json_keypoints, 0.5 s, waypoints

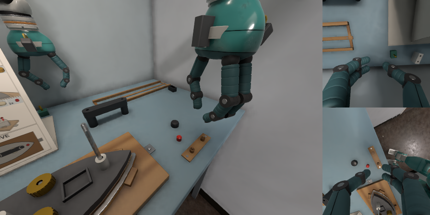R 358 -121 118, -1 0 -100, -97 -24 1, 25, tips 0 -22 146, 12 21 147, -12 20 147. L 599 300 102, 1 1 -100, -49 87 0, 28, tips 0 23 146, 12 -22 147, -12 -22 147. Base. Head -8 32. Camera 197 -13 226, 84 -12 -53, -14 -99 0
{"right": {"points": [359.4, -121.1, 237.8, 380.2, -115.5, 117.6, 336.4, -126.3, 118.0], "thumb": [0.0, -21.7, 145.9], "index": [11.5, 20.7, 146.8], "middle": [-11.5, 20.2, 146.7]}, "left": {"points": [596.9, 299.1, 222.2, 586.9, 321.0, 102.2, 610.2, 279.5, 102.2], "thumb": [0.0, 22.8, 145.6], "index": [11.5, -21.9, 146.8], "middle": [-11.5, -21.9, 146.8]}, "base": [0.0, 0.0, 0.000], "head": [-0.140, 0.557]}

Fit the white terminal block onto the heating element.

{"right": {"points": [359.1, -121.0, 237.8, 380.1, -115.3, 117.6, 335.9, -126.2, 118.0], "thumb": [0.0, -21.8, 145.9], "index": [11.5, 20.9, 146.7], "middle": [-11.5, 21.2, 146.7]}, "left": {"points": [521.2, 435.0, 185.8, 511.3, 456.8, 65.9, 534.4, 415.4, 65.8], "thumb": [0.0, 23.0, 146.0], "index": [11.5, -21.6, 146.9], "middle": [-11.5, -21.6, 146.9]}, "base": [0.1, 0.0, 0.000], "head": [-0.141, 0.556]}
